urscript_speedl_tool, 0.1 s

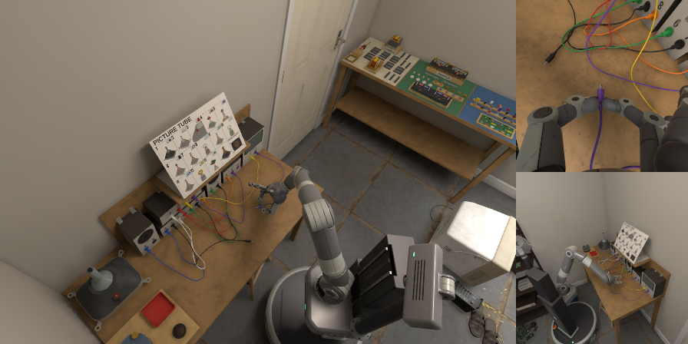R 112 1387 792, -61 77 -18, -35 -6 93, 4, tips 0 -16 158, 30 126 156, 0 11 161, -30 123 159. Camera 1460, 6 81 59, 100 -7 0

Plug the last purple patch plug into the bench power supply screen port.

speedl(in_tool([0.006, 0.194, 0.007, -0.53, -0.04, 0.87]), a=5)
rq_move(255)
set_thumb([0.000, 0.000, 0.000])
set_index([0.000, 0.000, 0.000])
set_middle([0.000, 0.000, 0.000])
set_ring([0.000, 0.000, 0.000])
